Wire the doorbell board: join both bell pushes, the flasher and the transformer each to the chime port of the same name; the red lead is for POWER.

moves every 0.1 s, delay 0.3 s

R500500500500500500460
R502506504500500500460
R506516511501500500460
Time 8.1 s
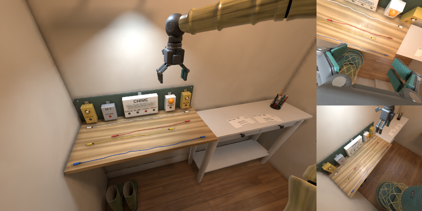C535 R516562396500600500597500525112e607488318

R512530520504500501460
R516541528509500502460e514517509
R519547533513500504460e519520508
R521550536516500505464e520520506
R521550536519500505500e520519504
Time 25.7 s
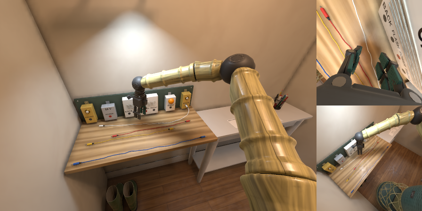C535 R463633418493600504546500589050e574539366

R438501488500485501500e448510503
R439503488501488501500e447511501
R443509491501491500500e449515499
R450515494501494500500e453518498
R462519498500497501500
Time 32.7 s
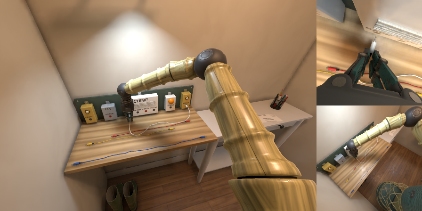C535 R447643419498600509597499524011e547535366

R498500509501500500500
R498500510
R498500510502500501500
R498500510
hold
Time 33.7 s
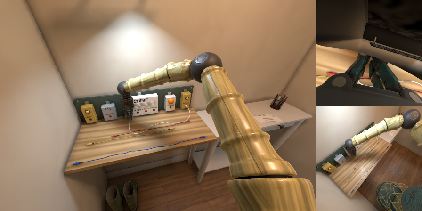C535 R446643425498600509597500525011e545538368

R501500500
R501500499
hold
hold
R501500499500500500517
hold
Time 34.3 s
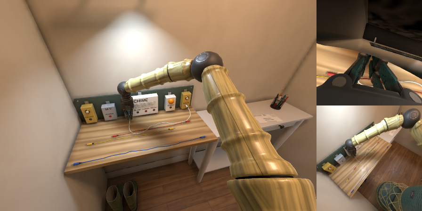C535 R446643424498600509597500525011e545537367

hold
hold
R499500500
hold
hold
hold
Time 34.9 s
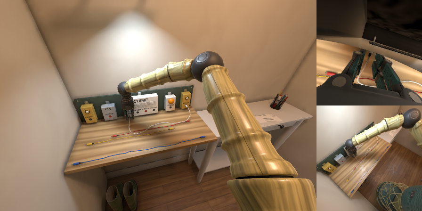C535 R446643424498600509597500525028e546537367

R500489493
R500479485500498500500e508487496
R498478479500488500500e512488496
R496484477500476500522e512494498
R494492479499470500500e511500500
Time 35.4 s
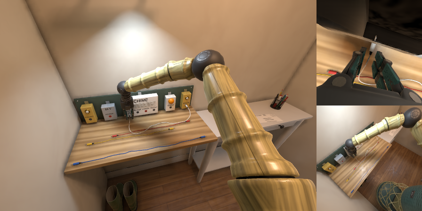C535 R446640422498600509597500525028e546536366

R493497482499469500500e509506502
R493499483500468500500e508508503
R493501483500468500500e506510504
R492502484499468500500e504511504
R492504484499468500500e503512504
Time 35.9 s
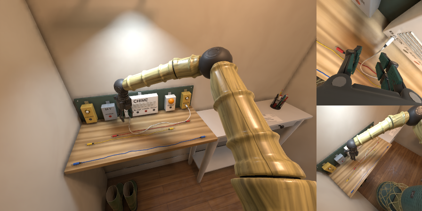C535 R444634411494600507574500567050e552533366

R493506485500468500500e503513504
R494507485500468500500e503514504
R494508485500468500500e502514504
R494510485499469501500e501513504
R494513484499473500500e499514504
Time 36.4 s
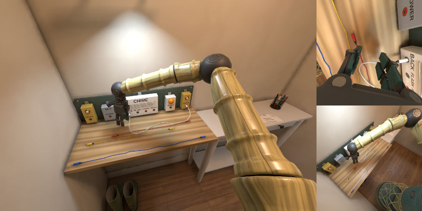C535 R440636403491600502521500598050e554539368

R494515484500479500500
R495514486500488500500
R497510491
R499505495
R499502498
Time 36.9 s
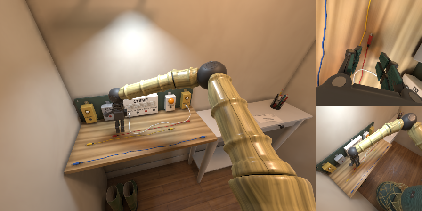C535 R436643394491600497473500596050e553547370

hold
hold
hold
R497506499500500500472
R493512499
R493514499500501500500e494509502
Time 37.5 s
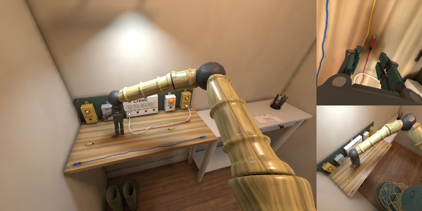C535 R436645392491600497472500596050e552548370

R496512499e497508502
R499509499e500505501
R500508500e499505501
R500508500
R499506500
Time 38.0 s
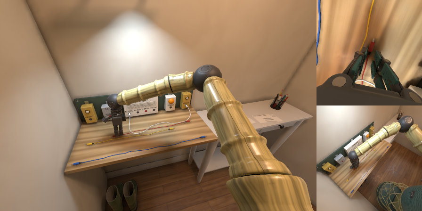C535 R434650392491600497472500596022e550551371

R500503499
R500502499501500500478
hold
hold
hold
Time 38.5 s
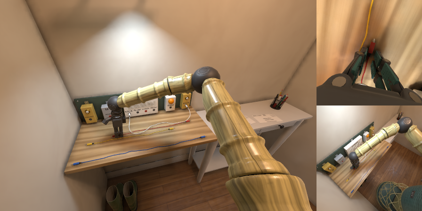C535 R433653392491600497473500596022e549553372

hold
hold
R498490502500501500500
R495479504500505500500
R493474505500515500500e497487497
R493477505500525500500
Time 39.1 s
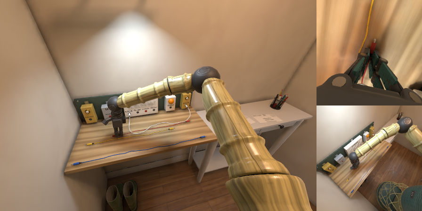C535 R433654392491600498473499596011e549552372

R493481505500529500500
R492484504500530500500e490483495
R491485505500530500500
R490487506500530500500
R488489506500530500500e482485494
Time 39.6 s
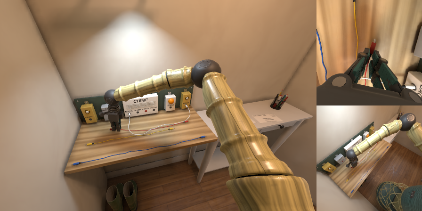C535 R430642394491600501505500600011e546544369

R486493506500531500500e480489494
R485496507500531500500e478491494
R485499508501530500500e476494495
R486503508501530500500e476496495
R487505510500530500500e476498495
